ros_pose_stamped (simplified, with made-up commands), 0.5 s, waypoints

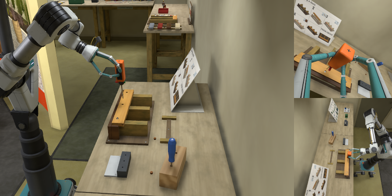R 498 70 303, 83 -3 -55, -3 -100 2, 34, tips 0 -36 198, 6 14 195, -17 11 198. Base. Camera 699 -1232 815, -5 89 -45, 100 4 -2
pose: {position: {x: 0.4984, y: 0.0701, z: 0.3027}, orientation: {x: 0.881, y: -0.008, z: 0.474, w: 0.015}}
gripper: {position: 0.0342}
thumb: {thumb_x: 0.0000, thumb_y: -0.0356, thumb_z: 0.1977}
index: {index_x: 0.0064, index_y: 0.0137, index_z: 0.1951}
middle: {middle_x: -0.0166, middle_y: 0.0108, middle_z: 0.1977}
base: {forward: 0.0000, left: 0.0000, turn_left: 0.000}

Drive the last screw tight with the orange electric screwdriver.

pose: {position: {x: 0.4885, y: -0.0381, z: 0.3127}, orientation: {x: 0.868, y: -0.170, z: 0.456, w: 0.102}}
gripper: {position: 0.0188}
thumb: {thumb_x: 0.0010, thumb_y: 0.0078, thumb_z: 0.1837}
index: {index_x: -0.0005, index_y: -0.0183, index_z: 0.1861}
middle: {middle_x: -0.0024, middle_y: -0.0122, middle_z: 0.1894}
base: {forward: 0.0001, left: -0.0001, turn_left: 0.000}
